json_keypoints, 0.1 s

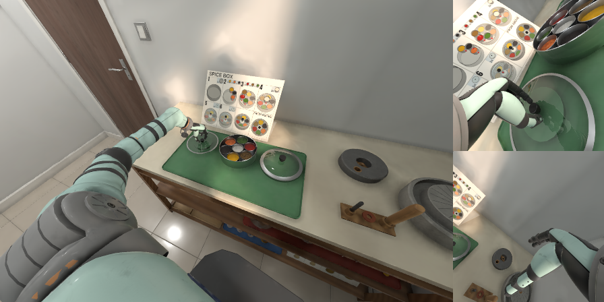R 522 -138 537, 0 0 -100, 100 0 0, 81, tips 13 -10 103, 18 89 104, 3 90 105. L 537 491 34, 0 0 -100, -93 37 0, 16, tips 13 -18 105, 13 -57 106, 6 -37 62. Base. Head 32 42. Camera 119 46 569, 56 39 -73, 52 -85 -6
{"right": {"points": [522.7, -137.1, 656.7, 472.2, -137.6, 536.8, 572.8, -137.5, 536.6], "thumb": [12.6, -10.3, 103.3], "index": [17.8, 89.0, 104.3], "middle": [3.4, 89.6, 105.3]}, "left": {"points": [537.4, 491.2, 154.1, 520.8, 497.5, 34.1, 554.1, 484.1, 34.2], "thumb": [12.7, -18.4, 104.7], "index": [12.6, -57.1, 105.7], "middle": [5.6, -36.6, 61.8]}, "base": [0.0, 0.0, 0.000], "head": [0.556, 0.731]}

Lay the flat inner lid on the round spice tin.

{"right": {"points": [522.5, -137.1, 656.8, 472.0, -137.4, 536.9, 572.6, -137.4, 536.7]}, "left": {"points": [537.5, 491.5, 153.8, 526.7, 495.5, 33.7, 548.4, 486.8, 33.8], "thumb": [12.8, -28.9, 104.7], "index": [13.7, -48.9, 105.6], "middle": [5.6, -36.3, 61.1]}, "base": [0.0, -0.1, 0.000]}
